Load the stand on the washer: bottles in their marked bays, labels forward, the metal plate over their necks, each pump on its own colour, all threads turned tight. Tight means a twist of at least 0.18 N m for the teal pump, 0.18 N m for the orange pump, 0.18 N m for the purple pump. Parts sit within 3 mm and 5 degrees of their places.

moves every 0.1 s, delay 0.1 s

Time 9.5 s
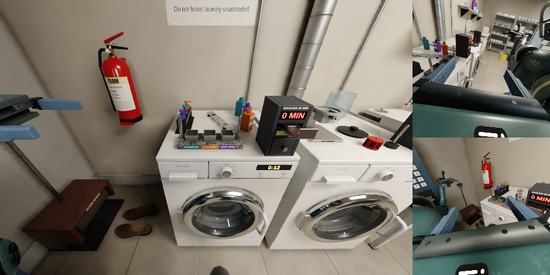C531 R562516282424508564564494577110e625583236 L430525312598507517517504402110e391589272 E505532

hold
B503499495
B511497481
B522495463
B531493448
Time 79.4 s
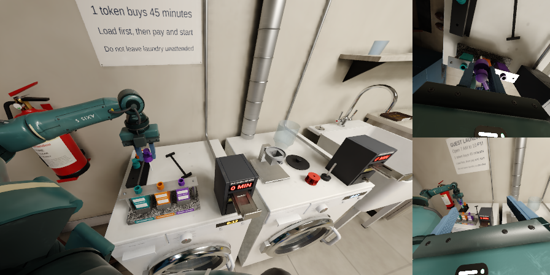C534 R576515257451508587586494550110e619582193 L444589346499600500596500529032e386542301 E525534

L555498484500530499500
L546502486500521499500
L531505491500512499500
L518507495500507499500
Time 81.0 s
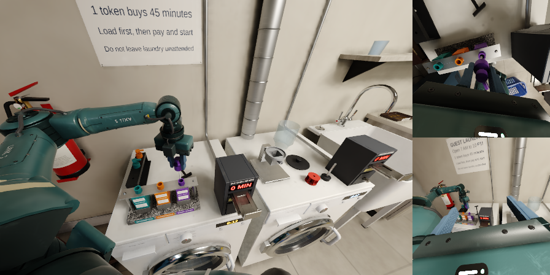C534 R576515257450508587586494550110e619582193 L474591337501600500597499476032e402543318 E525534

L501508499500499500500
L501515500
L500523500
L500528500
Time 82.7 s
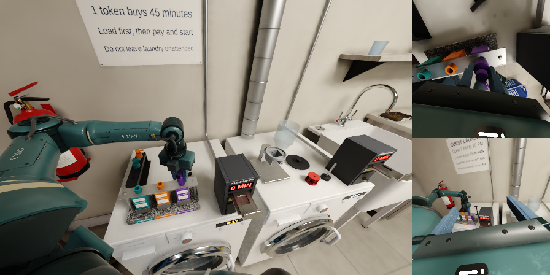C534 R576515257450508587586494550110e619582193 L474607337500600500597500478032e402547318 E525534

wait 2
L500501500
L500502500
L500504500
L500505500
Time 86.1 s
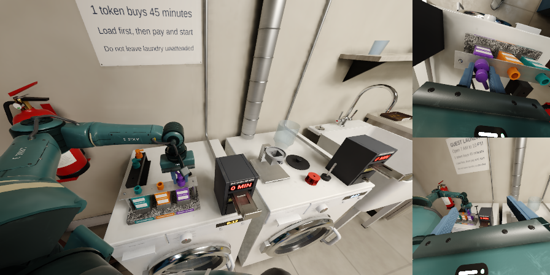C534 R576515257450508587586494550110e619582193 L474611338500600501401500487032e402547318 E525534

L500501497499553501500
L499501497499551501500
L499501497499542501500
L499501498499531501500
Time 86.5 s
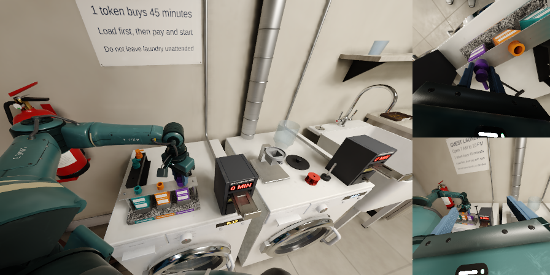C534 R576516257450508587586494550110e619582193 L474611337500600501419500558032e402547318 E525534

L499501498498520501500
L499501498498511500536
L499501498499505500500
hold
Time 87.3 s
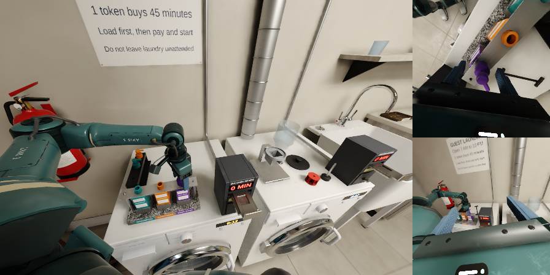C534 R576516257450508587586494550110e619582193 L474612337500600500437500578068e402547318 E525534

L500499500500477500500
L500500500500457500500e501498501
L500501500500448499500
L500500501500446499500
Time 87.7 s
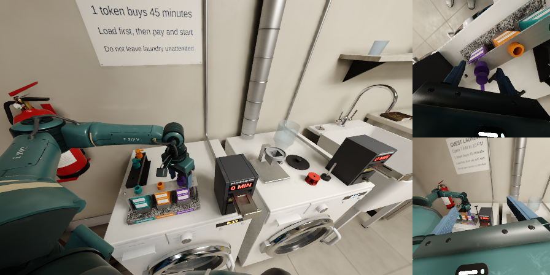C534 R576515257451508587586494550110e619582193 L474611337500600500410500545068e403546319 E525534

L499500500500446500500
L500500500500446500500
L500500500500446499500e501499500
L500500500501446499500
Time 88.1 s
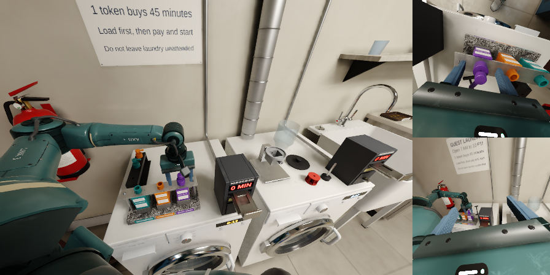C534 R576515257450508587586494550110e620582193 L474611337500600499406500466068e402547318 E525534

L500500500501445500500
L500500499500446500500
L500500500500446499500
L499500500500445499500e499500499
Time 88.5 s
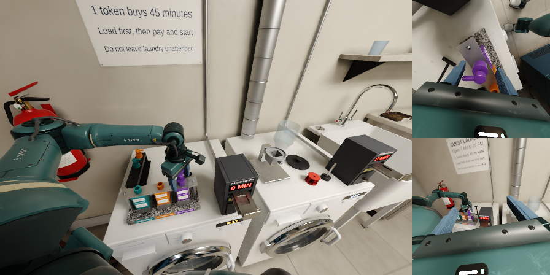C534 R576515257450508587586494550110e619582193 L474611337500600500451500413068e402548318 E525534

L499500500500445499500
L500500500500446500500
L500500500500446500500
L501500500500446500500e501499501
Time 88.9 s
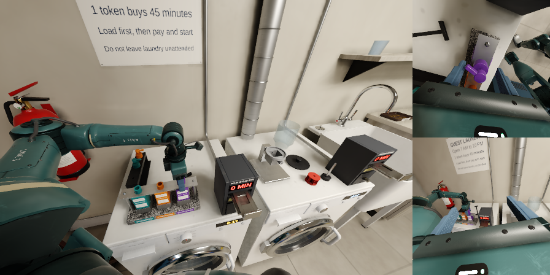C534 R576515257450508587586494550110e620582193 L474611337500600499540499408068e402548318 E525534

L500500499501446500500
L500500500501446500500
L500500500500446499500
L500500500500447499500
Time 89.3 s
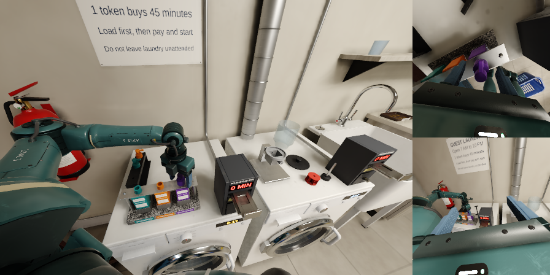C534 R576515257450508587586494550110e619582193 L474611337500600500594500466068e402548318 E525534

L500500500500457500500e499499500
L501500500500469500500
L501500500500483500500
hold
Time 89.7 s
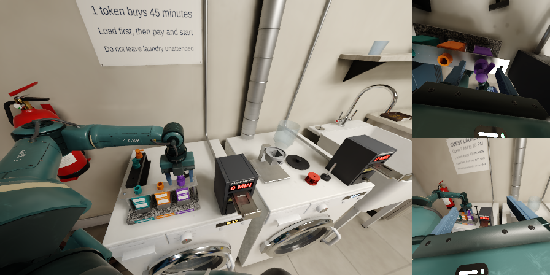C534 R576515257450508587586494550110e619582193 L474611337500600500598500520068e402549318 E525534

hold
L500500500500501500460
L500500500500500500460
L500500500500500500460
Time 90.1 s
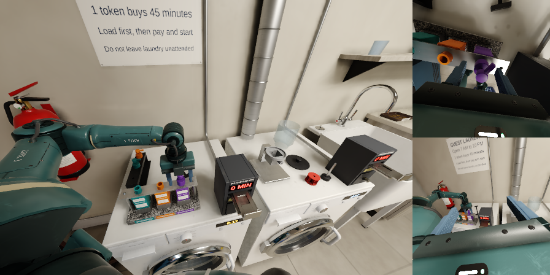C534 R576515257450508587586494550110e619582193 L474611337500600500597500524060e402549318 E525534

L500500500500500500464
hold
hold
hold
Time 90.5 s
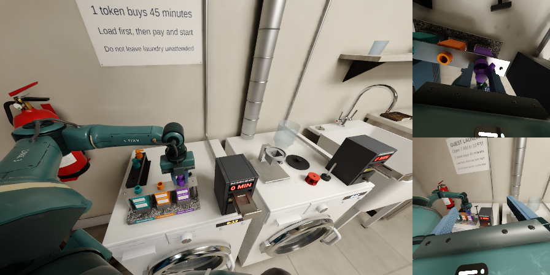C534 R576515257450508587586494550110e619582193 L474611337500600500597500524032e402549318 E525534

hold
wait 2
L500500500500523500500
L499500500500545500500
L500500500500553500500
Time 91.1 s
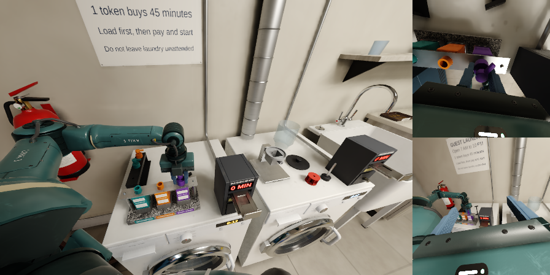C534 R576515257450508587586494550110e619582193 L474611337500600500600500501032e402549318 E525534

L500500500500553500500e499495500
L500500500500553500500
L500500499500553501500
L500500499500554501500
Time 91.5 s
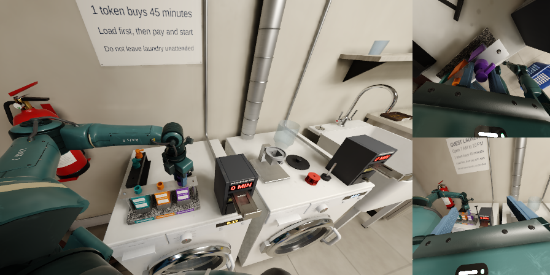C534 R576515257450508587586494550110e620582193 L474611337501600500571500430032e402548318 E525534

L500501500499554501500
L500501500499554500500
L501501499499554500500
L501501499499554501500
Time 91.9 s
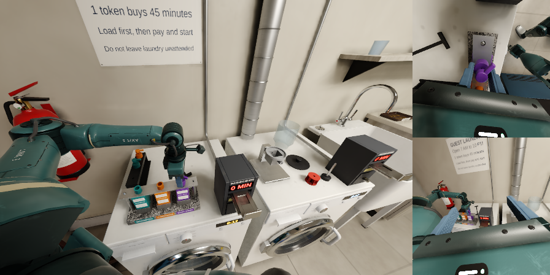C534 R576515257450508587586494550110e620582193 L474611337501600501498501400032e402548318 E525534

L501501499499553501500e500497501
L501501499499553501500
L501501499499554501500
L500501498499554501500
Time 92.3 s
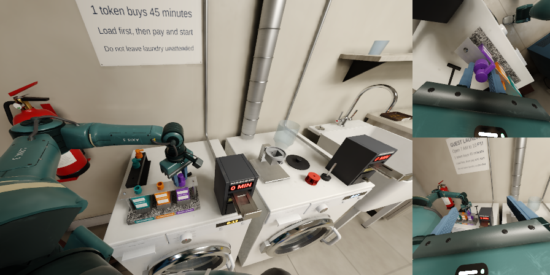C534 R576515257450508587586494550110e619582193 L474611338500600501434501424032e402547318 E525534

L500501498499554501500
L500501498499554501500e501496501
L500501498499554501500
L500501498499554501500
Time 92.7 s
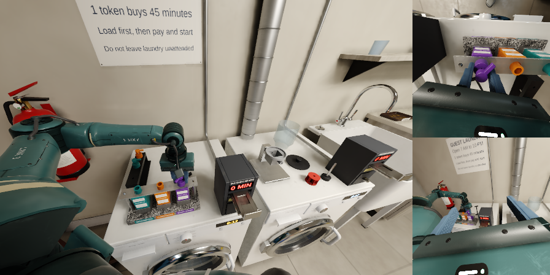C534 R576515257450508587586494550110e619582193 L474612338501600501400501505032e402547318 E525534

L500501498499552501500
L499501498499542501500
L499501498499531501500
L499501498499520501500
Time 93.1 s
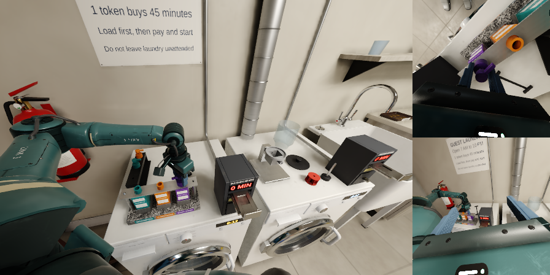C534 R576515257450508587586494550110e619582193 L474612337501600501426500568032e403546319 E525534

L499501498499511500536
L499501498499505500500
hold
hold
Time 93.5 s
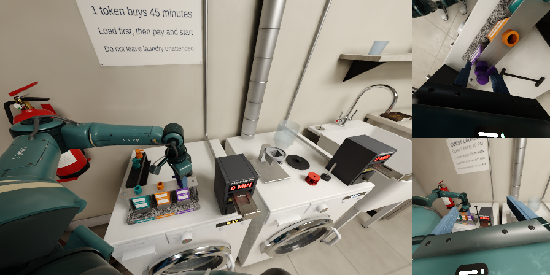C534 R576515257450508587586494550110e619582193 L474612337501600500438500578048e403547318 E525534

hold
hold
L499499501500496500500
L499499501500478500500
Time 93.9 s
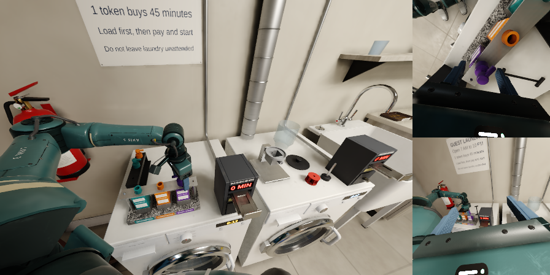C534 R576515257450508587586494550110e619582193 L474612337501600500438501578068e403547318 E525534

L500500501500459500500
L500501500500451500500e501498501
L500501500500449500500
L500500500500449499500
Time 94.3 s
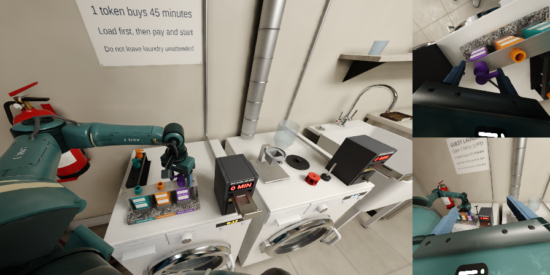C534 R576515257450508587586494550110e619582193 L474612337500600500404500529068e403547319 E525534

L499500500500448499500
L499500500500448500500
L500500500500449500500
L501500500501448499500e500499500
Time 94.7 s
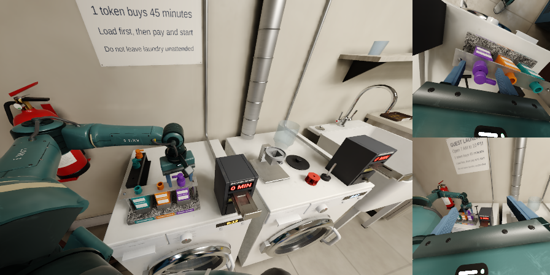C534 R576516257450508587586494550110e619582193 L474612337500600499411500454068e402548318 E525534

L500500500501448499500
L499499500500449500500
L499500499500449500500
L500500499500448499500
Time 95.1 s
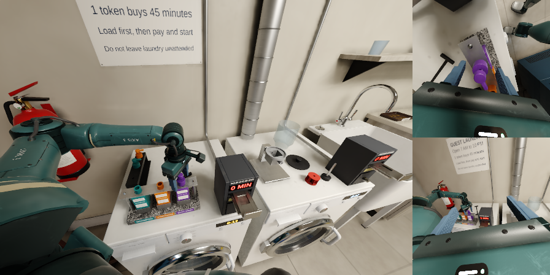C534 R576515257450508587586494550110e620582193 L474612337500600500469500405068e402547318 E525534

L500500499500448499500e501499500
L500500500500449500500
L501500500500449500500
L501501500500448499500
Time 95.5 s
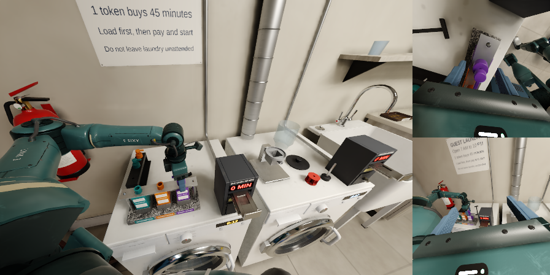C534 R576515257450508587586494550110e619582193 L474612337500600500544500410068e402548318 E525534

L500500500500448499500
L500500500500448500500e499500500
L500500499500449500500
L501500500500449500500
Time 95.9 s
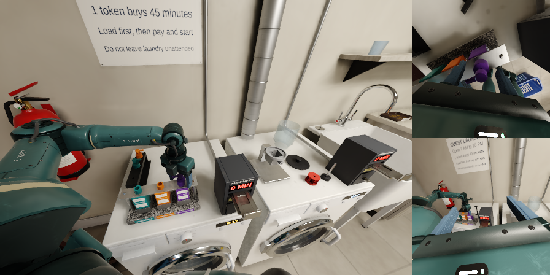C534 R576515257451508587586494550110e619582193 L474612337501600500594499467068e402549318 E525534

L500500500500448500500
L500500500500448500500e499499500
L500500500500448500500
L501500500501449500500
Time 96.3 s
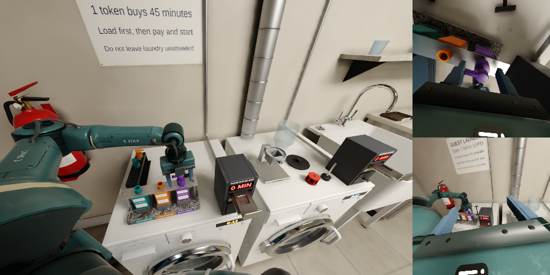C534 R576515257450508587586494550110e620582193 L474612337501600500591500542068e402549318 E525534

L500500500501450500500
L500500500500459499500
L500500500500470499500
L500500500500484500500
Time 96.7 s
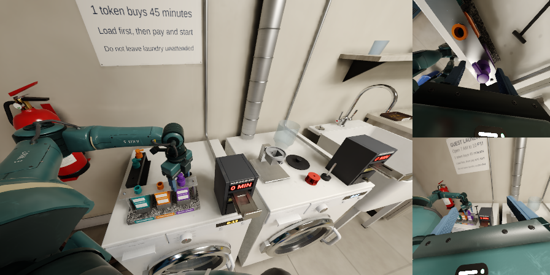C534 R576515257450508587586494550110e620582193 L474612337501600500545500589068e402550318 E525534

hold
hold
L500500500500500500460
L500500500500500500460
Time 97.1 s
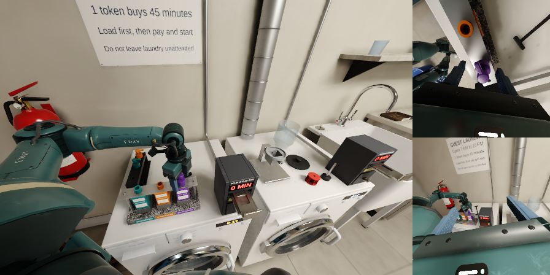C534 R576515257450508587586494550110e620582193 L474612337500600500537500593067e402550318 E525534

L500500500500500500460
L500500500500500500466
hold
hold
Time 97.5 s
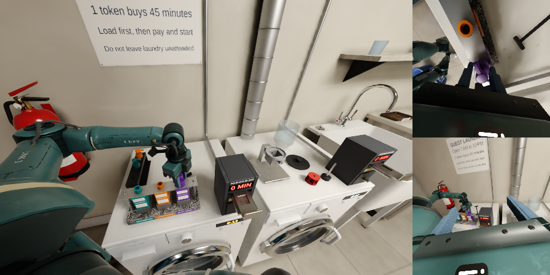C534 R576515257450508587586494550110e620582193 L474612337500600500536500593033e402550318 E525534

hold
hold
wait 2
L500500500500522500500e499496500
L500500500500544500500
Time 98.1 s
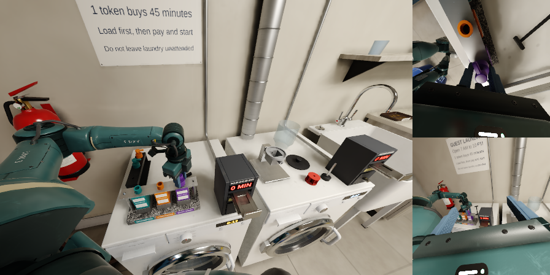C534 R576515257450508587586494550110e620582193 L474612337500600500536500593032e402550318 E525534

L500500500500551500500
L500500500500552500500
L501500500500553500500
L501500500500553500500e502498501
